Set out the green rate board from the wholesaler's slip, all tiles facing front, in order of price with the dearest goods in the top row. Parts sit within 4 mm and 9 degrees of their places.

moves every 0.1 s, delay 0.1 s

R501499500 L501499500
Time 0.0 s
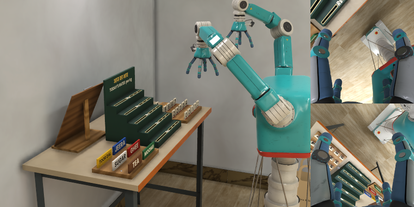C516 R611590835500600500470500405126t500427623i572500623m500572623r428500623e671572852 L557612773500600500531500595126t500573623i573500623m500427623r427500623e573575705

R501497500 L501497500
R501493499e500495501 L501492500e496499500
R502487499e500489502 L501486499e494495499
R502481499e501483501 L501481499e494490499
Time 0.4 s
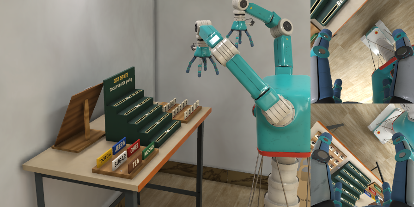C516 R611588835500600500470500405126t500427623i572500623m500572623r428500623e671571851 L557610773500600500531500595126t500573623i573500623m500427623r427500623e572575705

R502476500e501479499 L502477500e496487501
R501472500e499477498 L502472500e498484503
R500474500e499478499 L501473500e499483502
R500476499e500478499 L500476500e499483502
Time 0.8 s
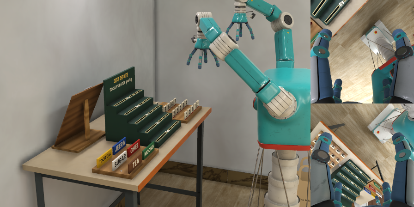C516 R611577835500600500470500405126t500427623i572500623m500572623r428500623e671562851 L557600773500600500531500595126t500573623i573500623m500427623r427500623e571570705

R501477500e501479500 L500478500e499483501
R501477500e501479500 L501478499e499483500
R501477500e500480501 L501477500e499482500
R500477499e500479501 L501477500e500482501
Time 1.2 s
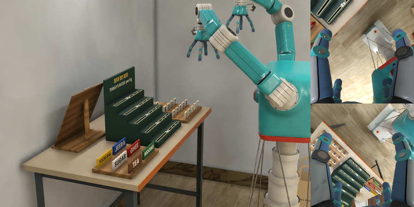C516 R611568835500600500470500405126t500427623i572500623m500572623r428500623e671553851 L557590773500600500531500595126t500573623i573500623m500427623r427500623e570562706

R500478500e500479500 L500478500e499482501
R500478500e501479500 L500478500e499482501
R501478500e501479501 L501478500e499482501
R501477500e500479501 L501477500e499481501
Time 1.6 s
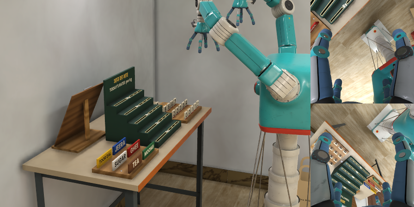C516 R611558835501600500470500404126t500427623i572500623m500572623r428500623e671543851 L557581773500600500531500595126t500573623i573500623m500427623r427500623e570554707

R501477500e500479501 L501477500e499481501
R500478500e500479501 L500478500e499482500
R500478500e500479500 L500478500e498482501
R500478499e500479500 L500478499e498483501
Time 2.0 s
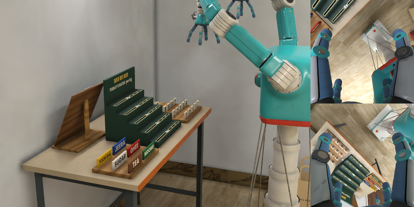C516 R611549835501600500470500405126t500427623i572500623m500572623r428500623e671534851 L557572773500600500531500595126t500573623i573500623m500427623r427500623e570546707

R501481499e501480502 L501481499e497484500
R501485499e502482504 L501486500e495486499
R501491500e502489503 L501491500e496493499
L501496500
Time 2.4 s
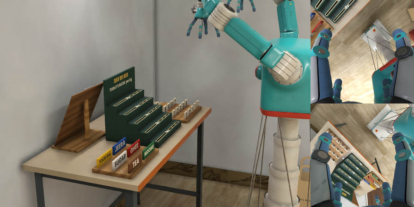C516 R611542835500600500470500404126t500427623i572500623m500572623r428500623e671526852 L557565773500600500531500595126t500573623i573500623m500427623r427500623e569539707

hold
hold
hold
hold
B502500500
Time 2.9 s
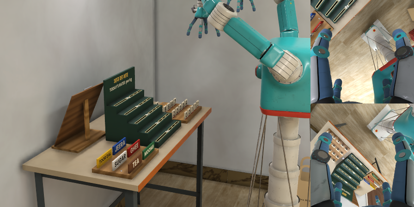C516 R611542835500600500470500404126t500427623i572500623m500572623r428500623e671525852 L557565773500600500531500595126t500573623i573500623m500427623r427500623e568539707

B510500498
R499499500 B522500496
B534500492
B544499489
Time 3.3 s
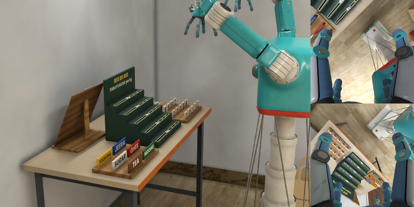C516 R606542837500600500470500405126t500427623i572500623m500572623r428500623e667525853 L552564775500600500531500595126t500573623i573500623m500427623r427500623e564539709

B553499486
B560499487
B564499488
B565498489
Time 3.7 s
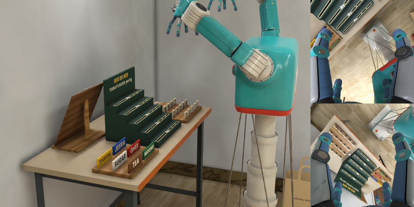C516 R586542846500600500466500406126t500427623i572500623m500572623r428500623e650525859 L529565786500600500535500594126t500573623i573500623m500427623r427500623e542539718

B563498489
B559498493
B553497496
B545497498
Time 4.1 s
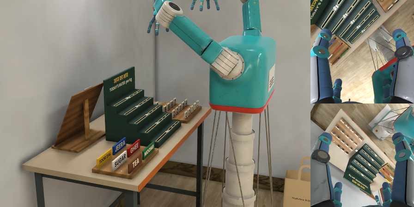C516 R565542857501600500462500407126t500427623i572500623m500572623r428500623e629525867 L506565800500600500539500592126t500573623i573500623m500427623r427500623e515539731

B534497502
B522497507
hold
hold
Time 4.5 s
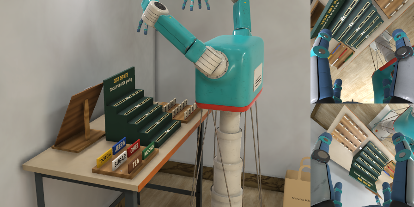C516 R555542862501600500460500408126t500427623i572500623m500572623r428500623e618525872 L495565806500600500540500591126t500573623i573500623m500427623r427500623e500539739

hold
hold
hold
hold
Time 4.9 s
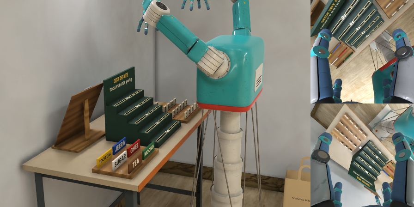C516 R554542862500600500462500408126t500427623i572500623m500572623r428500623e616525873 L495565805500600500539500592126t500573623i573500623m500427623r427500623e500539738

hold
hold
hold
hold
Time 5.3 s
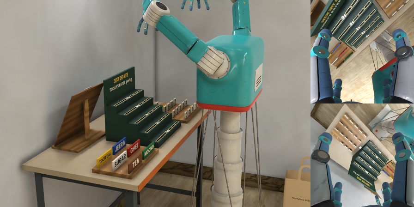C516 R554542862500600500462500408126t500427623i572500623m500572623r428500623e616525873 L495565805500600500539500592126t500573623i573500623m500427623r427500623e500539738

L493501497501497501500t500496500i496500500m500504500r504500500e499497494 B500500500
L485503492502493502500t500488500i488500500m500512500r512500500e497495487
L474509487502491502500t500488500i488500500m500512500r512500500e491500481
L465515483503490503500t500490500i489500500m500511500r511500500
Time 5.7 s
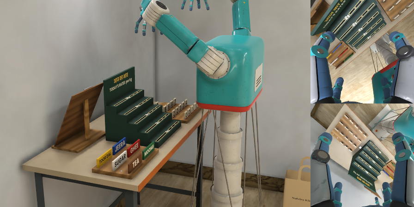C516 R554542862500600500462500408126t500427623i572500623m500572623r428500623e616525873 L490566803498600502533499594116t500564624i564500624m500436624r436500624e500538735

L459520482503490503500t500494500i489500500m500511500r511500500
L457522481503489503500t500495500i489500500m500511500r511500500
L458522481503489503500t500495500i489500500m500511500r511500500
L458522480503489504500t500494500i489500500m500511500r511500500
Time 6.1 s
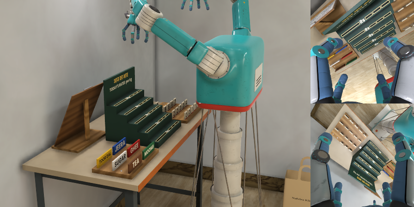C516 R554542862501600500462500408126t500427623i572500623m500572623r428500623e616525873 L472575795494600505518496598093t500555624i551500624m500449624r449500623e493542726

L458522480503488504500t500493500i489500500m500511500r511500500
L457522480503488503500t500492500i489500500m500511500r512500500
L457521481503488503500t500491500i488500500m500512500r512500500
L458522481503488504500t500491500i488500500m500512500r512500500
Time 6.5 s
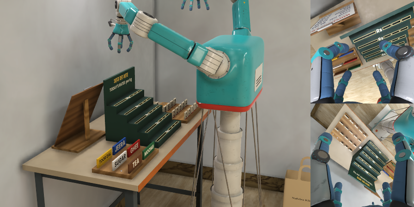C516 R554542862500600500462500408126t500427623i572500623m500572623r428500623e616525873 L453585788488599509501491600072t500546624i538500624m500462624r462500624e487548718

L458522481503488504500t500489500i487500500m500513500r513500500
L458522481503488504500t500488500i494500500m500506500r506500500
L458521481503488504500t500487499i494500499m500506499r506500499
L459521481503489503500t500494499
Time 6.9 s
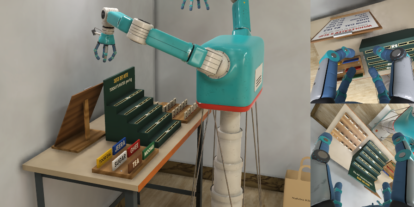C516 R554542862500600500462500408126t500427623i572500623m500572623r428500623e616525873 L434595780481598510483487598046t500533624i527500624m500473624r474500624e483554714

L462520482503490503500t500492497i484500494m500516494r516500494
L466518485503490503500t500497500i498500500m500502500r501500500
L475512489502491504500t500497501i502500501m500498501
L484507493502492503500i504500502m500496502r496500502
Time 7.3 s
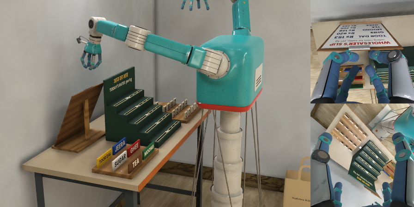C516 R554542862501600500462500408126t500427623i572500623m500572623r428500623e616525873 L418604773476596511469481593030t500525622i519500621m500481621r481500621e481561715

L493502496t500491497i488500495m500512495r512500495
Lt500499500i502500500m500498500r499500500
hold
hold
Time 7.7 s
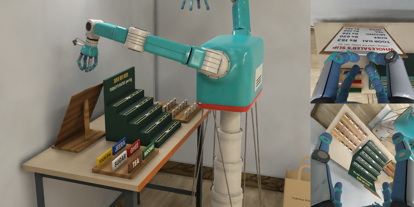C516 R554542862501600500462500408126t500427623i572500623m500572623r428500623e616525873 L415606772473596511464480591025t500521622i518500621m500482621r482500621e480563715

hold
Li501500501m500499501r498500501
L502497500
hold
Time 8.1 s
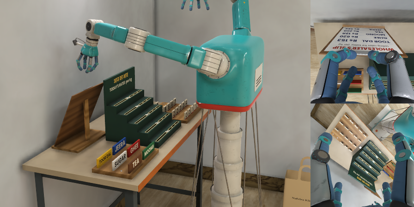C516 R554542862501600500462500408126t500427623i572500623m500572623r428500623e616525873 L415606772473596511464480591033t500523623i523500623m500477623r477500623e480563715

hold
hold
hold
R501499501499499501500
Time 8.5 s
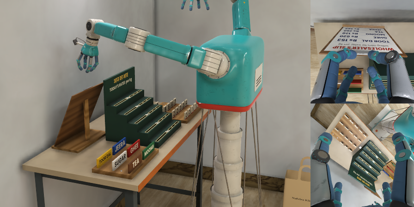C516 R554542862501600500462500408126t500427623i572500623m500572623r428500623e616524873 L415605772473596511464480591033t500523623i523500623m500477623r477500623e480563715

R501499504498498503500
R501500507496496506500e509505506
R500501510494494508500e513507508
R500501513493492510500e515509512
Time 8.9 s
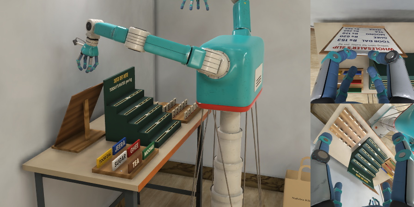C516 R554542864495600496466494406126t500427623i572500623m500572623r428500623e618526875 L415605772473596511464480591033t500523623i523500623m500477623r477500623e480563715

R499502516492490513500e518513516
R498503519491488517500e520517518
R496503520491487519500e520521520
R494504521490486522500e519525522
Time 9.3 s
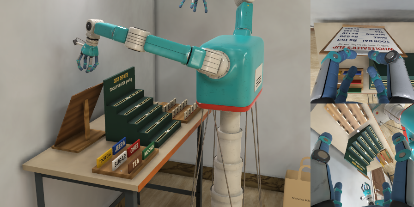C516 R552544871476595481485477404126t500427623i572500623m500572623r428500623e625531881 L415605772473596511464480591033t500523623i523500623m500477623r477500623e480563715

R490506522490485525500e519529524
R487508523491484527500e516534526
R484509522492483530500e512538527
R479511519493484532500e507543527
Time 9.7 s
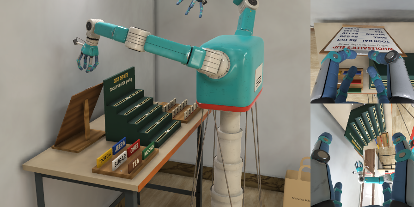C516 R547546880450576460518464409126t500427623i572500623m500572623r428500623e633543891 L415605772473596511464479591033t500523623i523500623m500477623r477500623e480563715

R474511515493485534500e501546527
R469512511494487535500e494548526
R464513504495488535500e485550525
R459514496496490535500e475551523
